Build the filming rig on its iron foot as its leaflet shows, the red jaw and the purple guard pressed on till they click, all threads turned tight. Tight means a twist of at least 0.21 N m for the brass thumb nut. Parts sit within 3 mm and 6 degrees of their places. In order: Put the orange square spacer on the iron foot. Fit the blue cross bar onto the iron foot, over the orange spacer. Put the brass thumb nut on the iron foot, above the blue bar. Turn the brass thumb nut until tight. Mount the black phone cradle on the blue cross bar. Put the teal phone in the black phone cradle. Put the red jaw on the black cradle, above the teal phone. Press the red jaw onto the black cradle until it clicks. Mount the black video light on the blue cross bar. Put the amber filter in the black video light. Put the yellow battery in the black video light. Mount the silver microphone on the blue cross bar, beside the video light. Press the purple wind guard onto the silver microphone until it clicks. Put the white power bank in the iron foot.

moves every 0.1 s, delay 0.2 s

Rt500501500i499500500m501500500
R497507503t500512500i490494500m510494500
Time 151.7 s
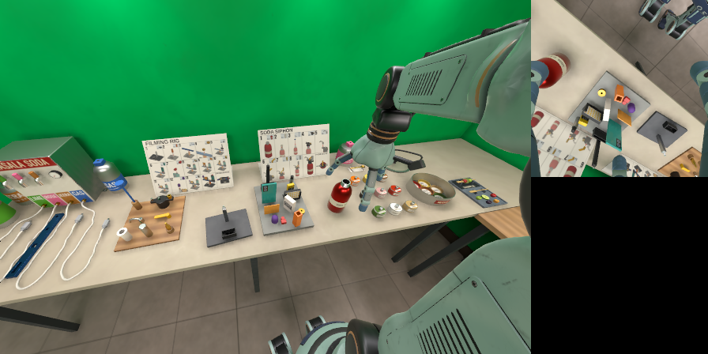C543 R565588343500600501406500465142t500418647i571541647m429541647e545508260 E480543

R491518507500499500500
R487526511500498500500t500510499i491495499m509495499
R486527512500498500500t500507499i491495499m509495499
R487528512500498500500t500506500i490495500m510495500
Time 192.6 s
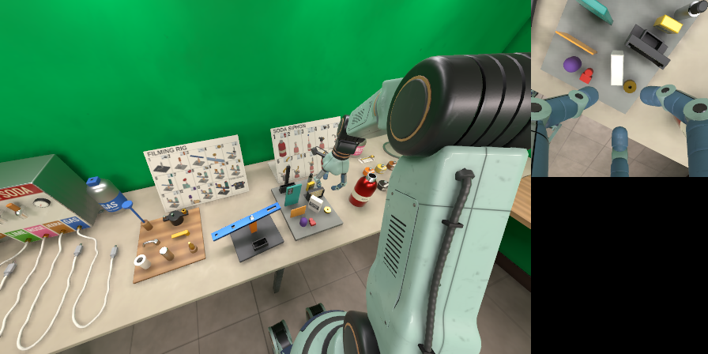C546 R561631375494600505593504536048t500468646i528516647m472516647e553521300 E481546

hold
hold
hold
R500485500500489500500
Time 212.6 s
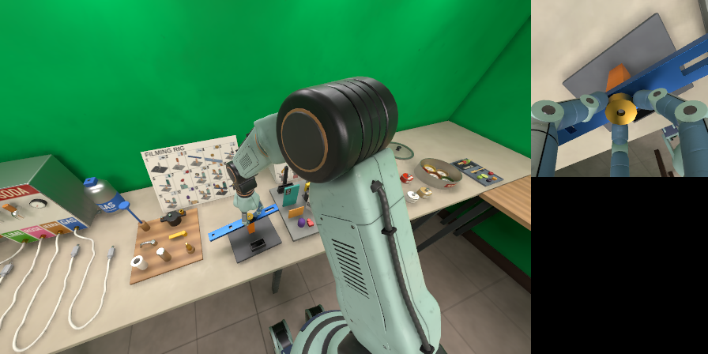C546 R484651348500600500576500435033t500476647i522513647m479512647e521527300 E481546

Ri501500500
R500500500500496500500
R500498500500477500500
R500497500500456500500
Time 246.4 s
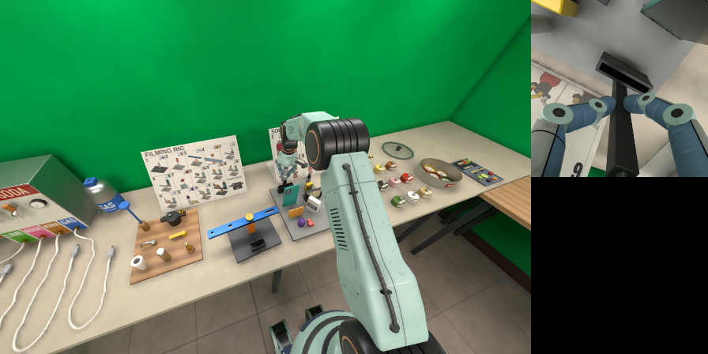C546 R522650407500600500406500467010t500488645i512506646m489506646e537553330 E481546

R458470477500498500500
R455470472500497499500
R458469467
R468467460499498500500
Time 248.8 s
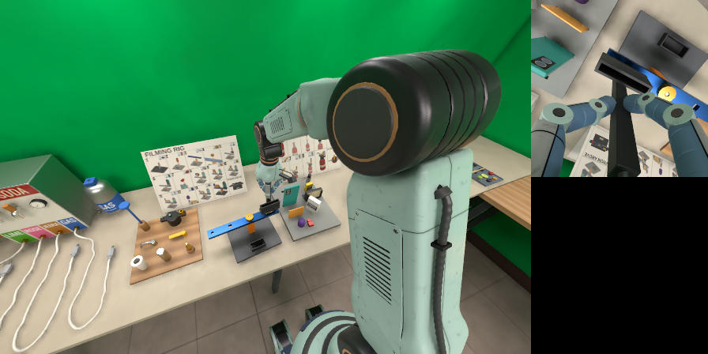C546 R503628361499600498408498460010t500488645i512506646m489506646e533520295 E481546

Ri479490487m520492488
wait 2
R500501500
R501503500
R501504501
R500504501499500501500
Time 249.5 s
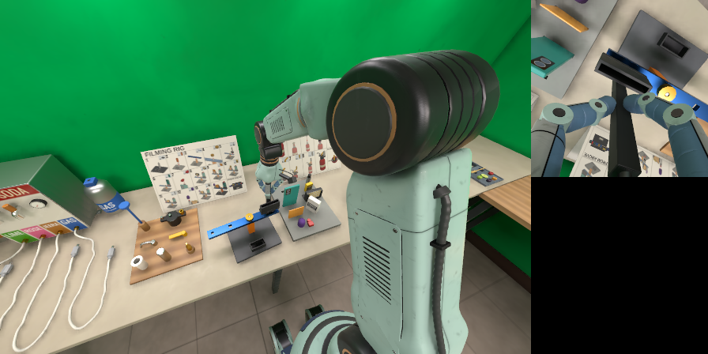C546 R503629361499600498408498460010t500488645i512506646m489506646e533520295 E481546

hold
hold
hold
Rt500507497i489495494m511496494
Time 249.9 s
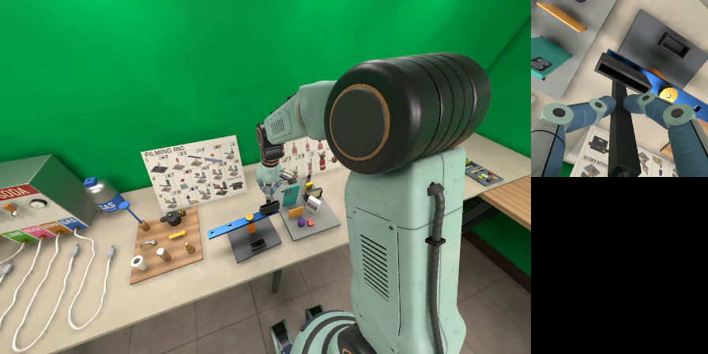C546 R503630361498600497408497460010t500488645i512506646m489506646e533521296 E481546

Rt500499500i499500500m501500500
Rt500498500i502501500m498501500
Rt500496500i503502500m497502500
Rt500494500i505503499m495503499
Rm495503500
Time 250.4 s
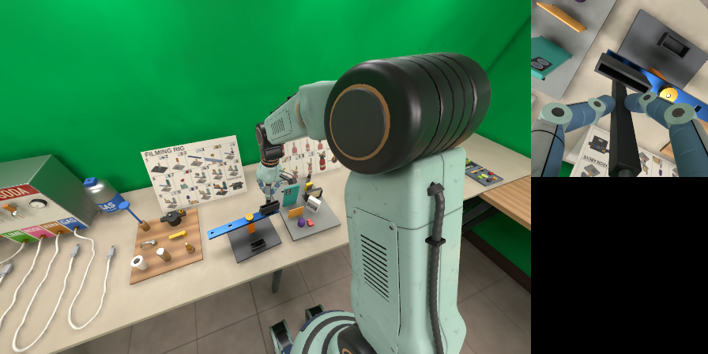C546 R503630361498600497408497460014t500485646i514508647m487507647e533521296 E481546

Ri503502500
Rt500498501
hold
hold
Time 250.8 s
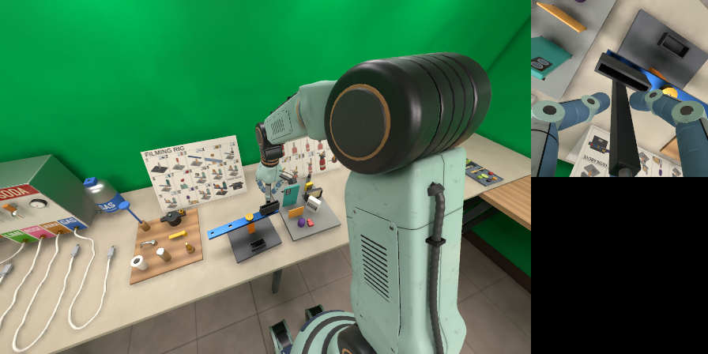C546 R503630361498600497408497460026t500479646i518510646m482510646e533520296 E481546

R500488500t500488500i511507500m489506500
R500475500t500476500i521512500m479512500
R501469500t500467500i529517500m471517500
R501468500t500472500i525515500m474515500
R501468501
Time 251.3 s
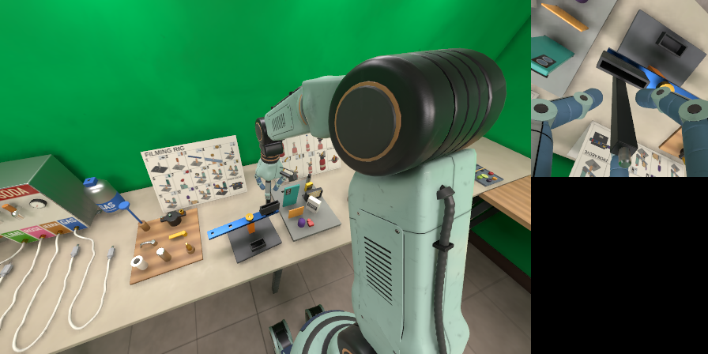C546 R503621361498600498408497460069t500456647i536521647m464521647e535518293 E481546

R502471502t500493499
R509489507500501499500
R516506513500502499500
R519518516500502500500i501500500
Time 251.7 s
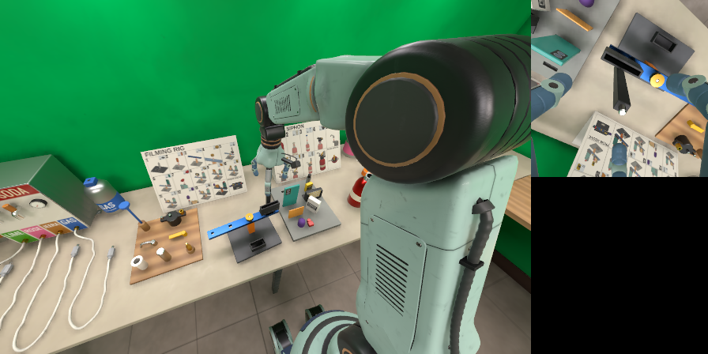C546 R504610362498600498408497460104t500440647i552530647m448530647e537516290 E481546

R518521516501502500500
R519522515501502499500
R519522514501502499500
R518522515
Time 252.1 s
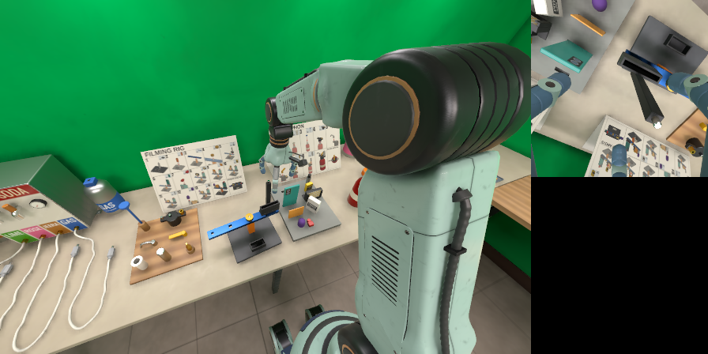C546 R512618369499600498407498463105t500440646i552530647m447530647e537520296 E481546

R518522515501502500500
R518522515
R518522514501502499500
R517521514
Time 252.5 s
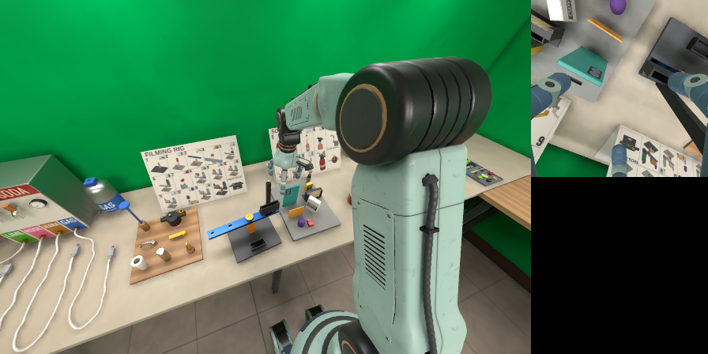C546 R520628375499600499406499466105t500439646i552530647m447530647e538524303 E481546

R515518513501501499500
R509511507
R503503502500501500500
hold
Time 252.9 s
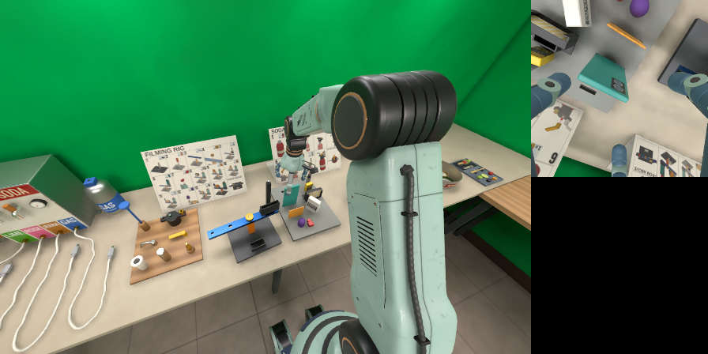C546 R527636381500600500405500467105t500439646i552530647m447530647e539528309 E481546

hold
hold
R498512502
R497523503500499500500
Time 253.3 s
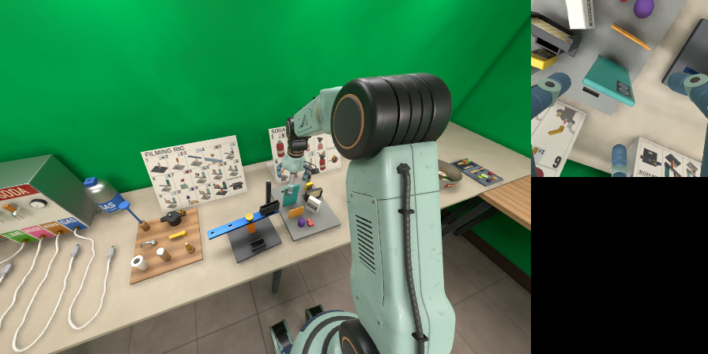C546 R527636381500600500405500468105t500439646i552530647m447530647e540528309 E481546

R498527503
R499524502
R500515500
hold
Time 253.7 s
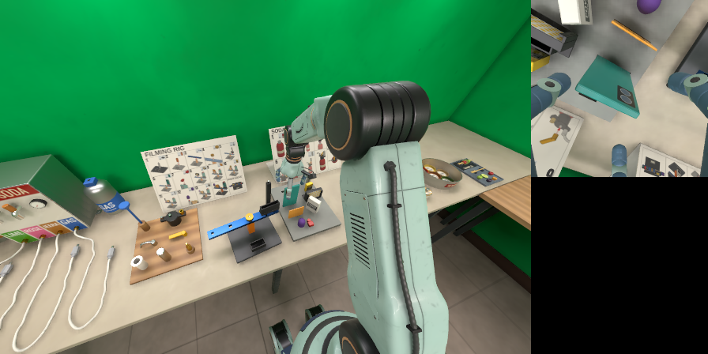C546 R526646382500600499406500467105t500439646i552530647m447530647e538532314 E481546

hold
Rt500505500i496498500m504498500
hold
Ri496498500m504498500
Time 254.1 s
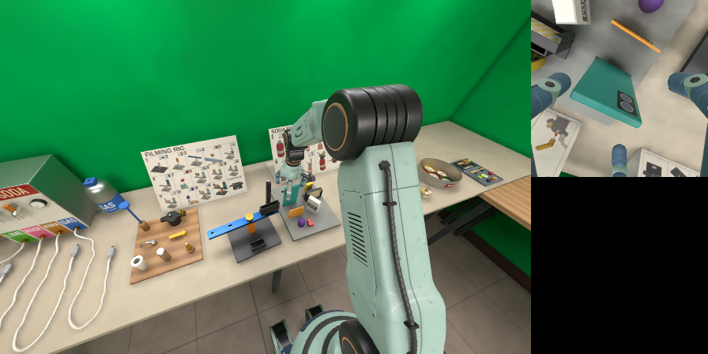C546 R526647382500600499406500467104t500440646i552530647m448530647e538533315 E481546

Rt500502500i496498500m504498500
Ri496498500m504498500
Rt500499500i496498500m504498500
Rt500497500i496497500m504497500
Ri496497500m504497500
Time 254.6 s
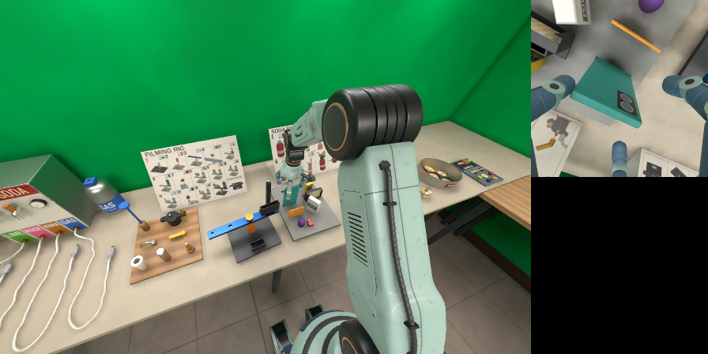C546 R526647382500600499406500467092t500444646i546527647m454527647e538533315 E481546

Ri496497500m504497500
Ri496498500m504498500
Ri496498500m505498500
Ri495498500m505498500
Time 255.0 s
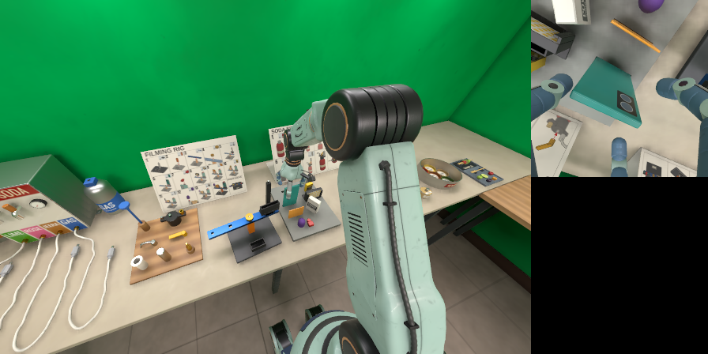C546 R526647382500600499406500467086t500441646i541523647m458524647e538533315 E481546

Ri496498500m504498500
Ri496498500m504497500
Ri496497500m504497500
Ri496497500m504497500
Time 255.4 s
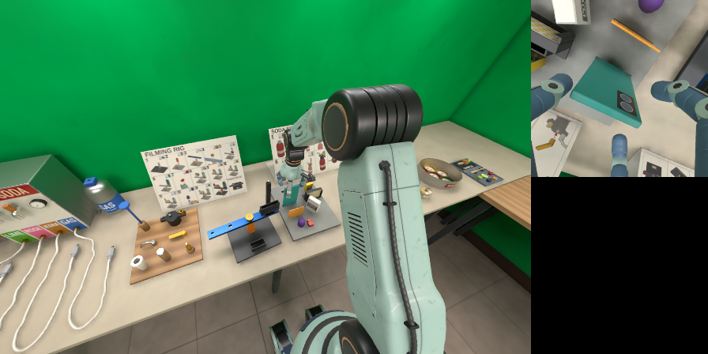C546 R526647382500600499406500467079t500441646i537521647m463521647e538533315 E481546

Ri496497500m505498500
Ri495498500m505498500
Ri495498500m505498500
Ri495498500m504497500
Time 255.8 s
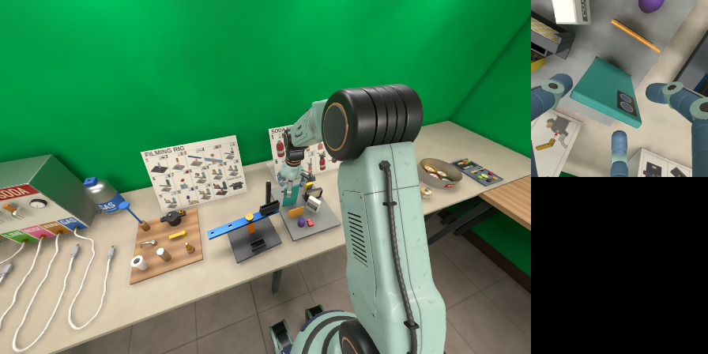C546 R526647382500600499406500467071t500441646i531518647m469518647e538533315 E481546

Ri496497500m504497500
Ri496497500m504497500
Ri496497500m505497500
Ri495497500m505498500
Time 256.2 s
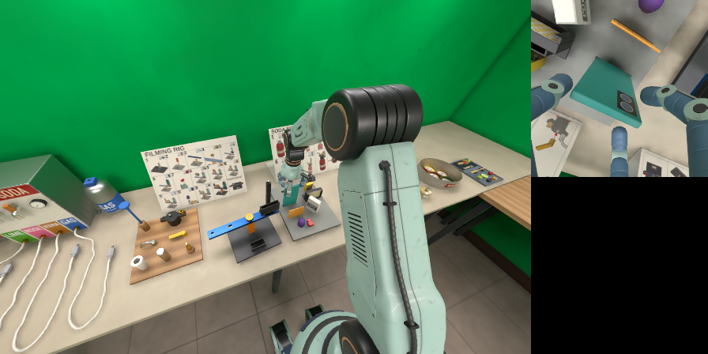C546 R526647382500600499406500467064t500441646i527515647m473515647e538533315 E481546

Ri495498500m505498500
Ri495498500m505497500
Ri495497500m504497500
Ri495497500m504497500
